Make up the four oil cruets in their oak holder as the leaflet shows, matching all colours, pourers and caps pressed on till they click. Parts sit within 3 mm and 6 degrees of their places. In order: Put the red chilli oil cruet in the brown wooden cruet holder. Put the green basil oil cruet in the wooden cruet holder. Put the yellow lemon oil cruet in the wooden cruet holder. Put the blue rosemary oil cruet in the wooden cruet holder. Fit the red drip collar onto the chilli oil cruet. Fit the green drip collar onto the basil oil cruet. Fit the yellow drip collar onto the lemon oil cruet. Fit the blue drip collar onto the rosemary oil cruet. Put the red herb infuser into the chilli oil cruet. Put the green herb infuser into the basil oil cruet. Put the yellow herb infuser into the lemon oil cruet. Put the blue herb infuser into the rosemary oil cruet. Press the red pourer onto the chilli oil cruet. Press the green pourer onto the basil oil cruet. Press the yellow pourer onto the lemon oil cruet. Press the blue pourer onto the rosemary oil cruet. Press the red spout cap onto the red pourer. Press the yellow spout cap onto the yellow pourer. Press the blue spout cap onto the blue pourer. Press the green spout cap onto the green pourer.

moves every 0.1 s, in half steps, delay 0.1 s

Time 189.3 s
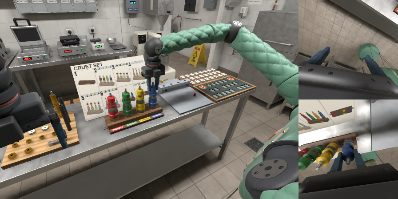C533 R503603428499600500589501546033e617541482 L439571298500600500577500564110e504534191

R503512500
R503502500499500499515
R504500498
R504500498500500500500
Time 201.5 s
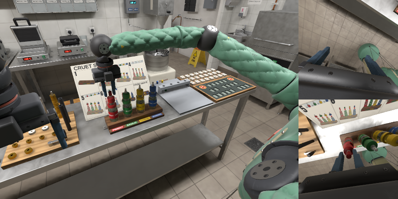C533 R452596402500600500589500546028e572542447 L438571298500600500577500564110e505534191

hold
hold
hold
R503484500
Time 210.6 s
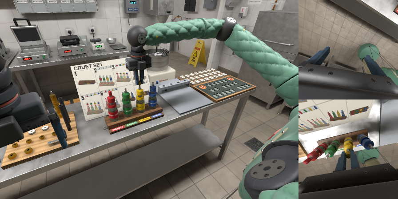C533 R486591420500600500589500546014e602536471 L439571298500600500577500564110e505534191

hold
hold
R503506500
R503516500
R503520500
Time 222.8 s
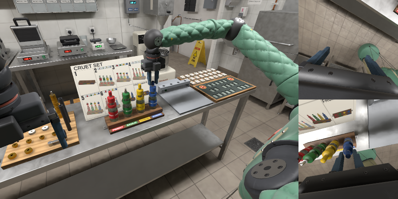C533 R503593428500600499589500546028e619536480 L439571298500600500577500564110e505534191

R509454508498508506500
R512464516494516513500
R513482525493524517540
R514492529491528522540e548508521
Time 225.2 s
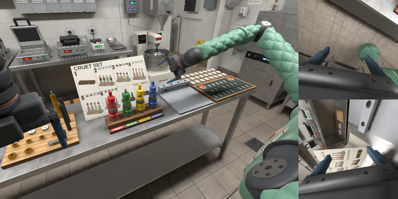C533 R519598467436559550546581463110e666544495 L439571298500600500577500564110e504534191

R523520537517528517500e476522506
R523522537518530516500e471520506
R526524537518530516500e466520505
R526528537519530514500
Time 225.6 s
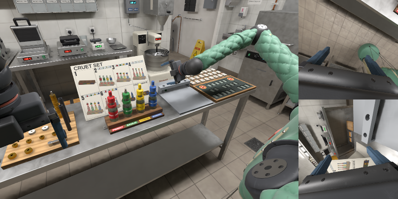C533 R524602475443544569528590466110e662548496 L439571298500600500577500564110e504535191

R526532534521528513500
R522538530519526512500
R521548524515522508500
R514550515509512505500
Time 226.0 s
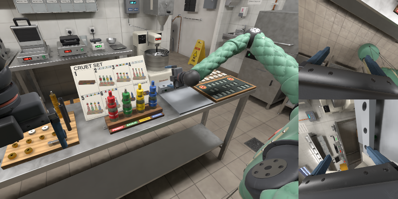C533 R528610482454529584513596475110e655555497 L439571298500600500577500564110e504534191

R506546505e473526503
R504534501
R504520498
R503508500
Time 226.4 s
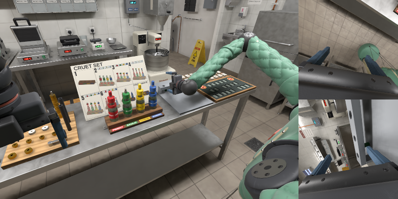C533 R530620483457526586511597477110e652559498 L439571298500600500577500564110e505535191

R501500499500502500500
hold
R503498500
hold
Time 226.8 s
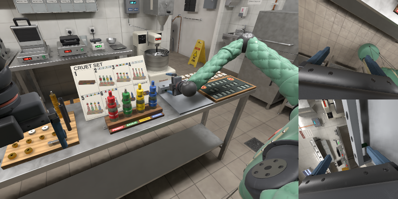C533 R529620483458526587511597477110e652559498 L439571298500600500577500564110e505535191

hold
R503502500
R503508500
R499508504
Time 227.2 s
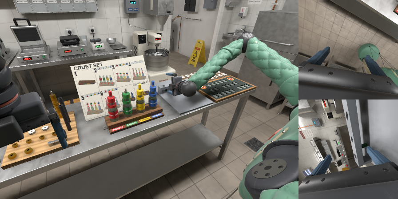C533 R529621483458526587511597477110e651560498 L439571298500600500577500564110e505534191

R496504510
R494500519
R492500525
R489498528
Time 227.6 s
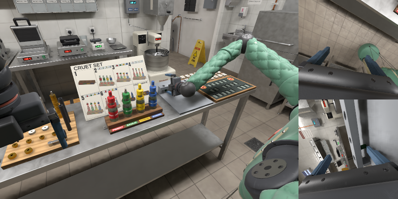C533 R528622486458526587511597477110e652561499 L439571298500600500577500564110e505535191

R488498529
R489496528
R492496525
R495496517e497498500
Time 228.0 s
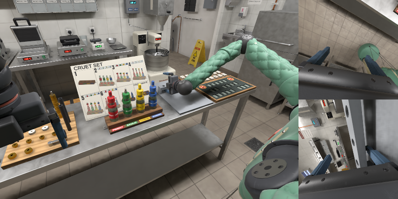C533 R525622492458526587511597477110e652561499 L439571298500600500577500564110e505535191

R498498511e493498499
hold
R501498501
hold
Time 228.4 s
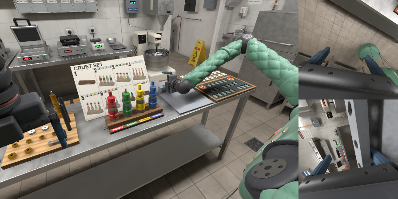C533 R524622494458526587511597477110e652561499 L439571298500600500577500564110e505534191

hold
R508496488
R515494474
R523494459
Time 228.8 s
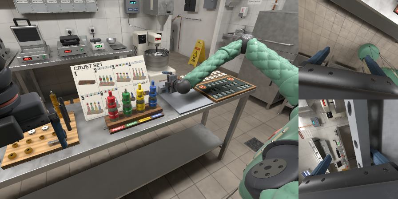C533 R525622492458526587511597477110e652561499 L439571298500600500577500564110e505534191

R527496452
R523496459
R515494474
R508484488e493488496
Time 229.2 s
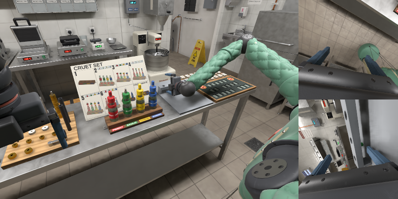C533 R529622484457526587511597477110e652561499 L439571298500600500577500564110e505534191

R504468496
R501440499
R503424500499498499500
R500434503491488495500
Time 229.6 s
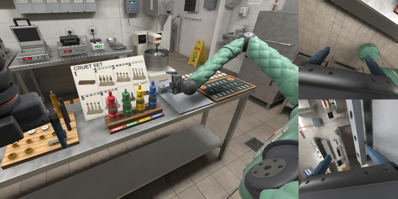C533 R529613483457526587511597477110e655555497 L439571298500600500577500564110e505534191

R496456504484478491460e554476497
R493480505481472488460e555486498
R492490506481470488460e554494500
R493498505481470486460
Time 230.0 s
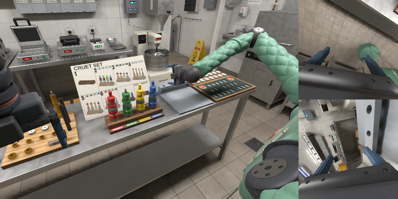C533 R528606483447538576523592469076e667551497 L439571298500600500577500564110e504534191

R495500503482470484460
R496504502482470484461
R496504502482470484500
R496504504483470483500
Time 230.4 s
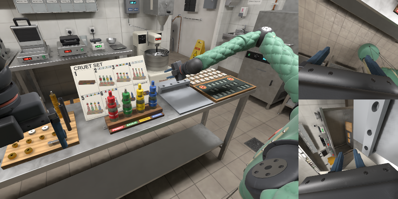C533 R526607484438554557540584464025e677550497 L439571298500600500577500564110e504534191

R497506503485470481500e514486494
R497508503486472480500
R499506501488472481500
R499506501489470479500
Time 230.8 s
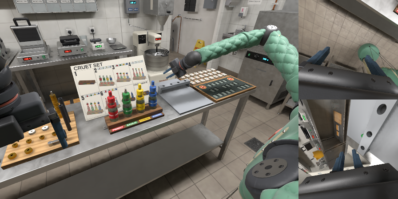C533 R525609485437568538559573466025e680547495 L439571298500600500577500564110e504534191

R500508503489470479500
R500510503490472478500e481490497
R502510504492472476500e476494500
R500508506494470476500e473502503
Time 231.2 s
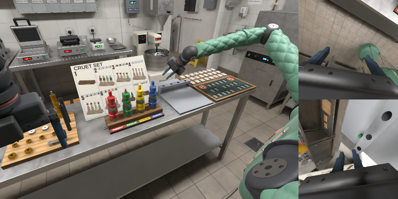C533 R524611486443580519576561475025e679545495 L439571298500600500577500564110e504535191

R502508507494470476500e469508505
R503512505496470478500e465512506
R502510504496472478500
R503510505497472476500
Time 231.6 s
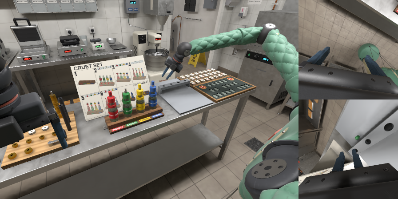C533 R524614487454589505588546491025e673547495 L439571298500600500577500564110e504534191

R503510505500470476500
R505512507503470476500
R505514507503470476500
R505512510503472476500
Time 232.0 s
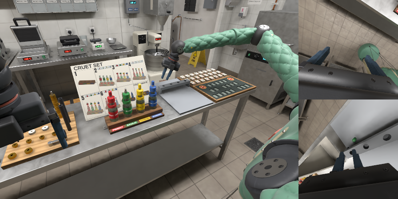C533 R524617488471596497595530511025e665548496 L439571298500600500577500564110e505534191

R505514510504472477500e443496495
R503514511507472477500e442496493
R505514510509472478500e443500495
R503516508507474480500e446502495
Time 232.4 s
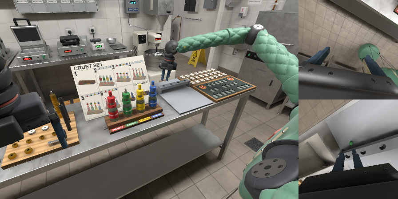C533 R525620491488599496594513532025e656547495 L439571298500600500577500564110e505535191

R505518510507478483500
R503526508505484488500
R503532505504492493500
R503528503503496497500
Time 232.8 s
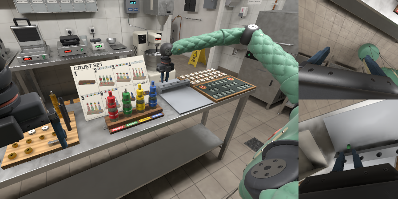C533 R525626492500600499589500546025e650548494 L439571298500600500577500564110e505535191

R503516500
R501506499
hold
R503498500
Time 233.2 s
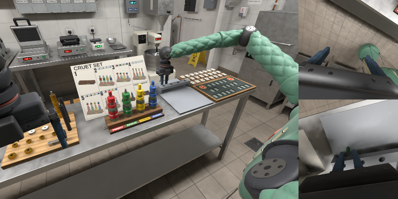C533 R525629492500600500589500546025e649549495 L439571298500600500577500564110e505535191

hold
hold
hold
R503512500500500500504
R503528500
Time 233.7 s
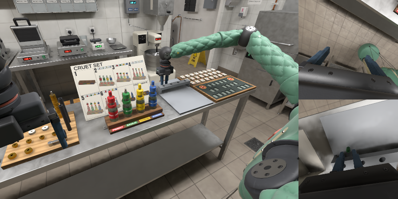C533 R525630492500600500589500546025e649550495 L439571298500600500577500564110e505535191

R503536500
R503532500e485516502
R503520500
R504508498
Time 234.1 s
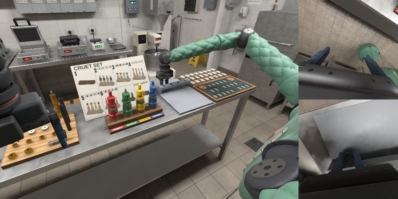C533 R525637493500600500589500546029e648552496 L439571298500600500577500564110e505535191

R504502498
hold
R503498500500500500471
hold
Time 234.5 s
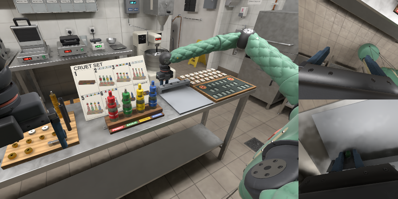C533 R525638492500600500589500546023e648552496 L439571298500600500577500564110e505535191

hold
hold
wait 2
R503484500
R503468500
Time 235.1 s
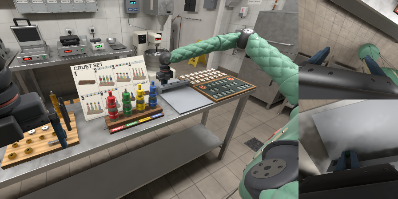C533 R525637492500600500589500546014e648552496 L439571298500600500577500564110e505535191

R503444500
R500426497e495472490
R492416485e488466487
R483418471e475466483
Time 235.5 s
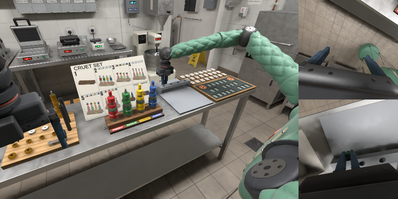C533 R525625492500600500589500546014e649546494 L439571298500600500577500564110e505534191

R470422452e459468480
R460430437e448468478
R455436428e440468474
R450440424e437470471
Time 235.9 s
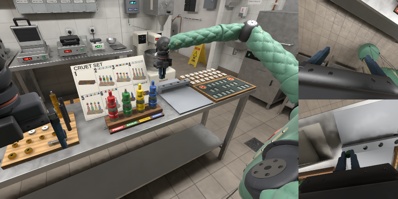C533 R517610481500600500589499546014e642538489 L439571298500600500577500564110e505534191

R449442419e433474470
R449444419e430474467
R450452421e431478466
R447454418e428480463
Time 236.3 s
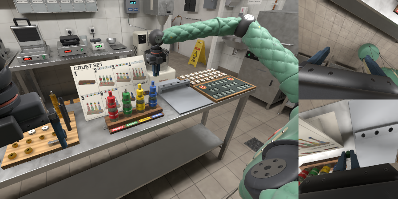C533 R506599464501600500589499546014e629531482 L439571298500600500577500564110e505534191

R447456415e427480459
R445456414e424482456
R445460414e424484453
R447464415e423486451
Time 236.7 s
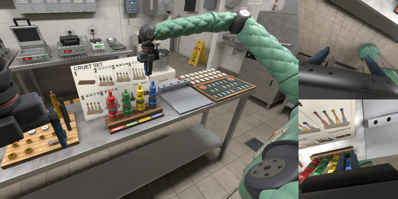C533 R494590447501600500589499546014e616526473 L439571298500600500577500564110e505534191

R445466411e422488446
R444468413e420492445
R444472413e420494442
R445480414e422500444
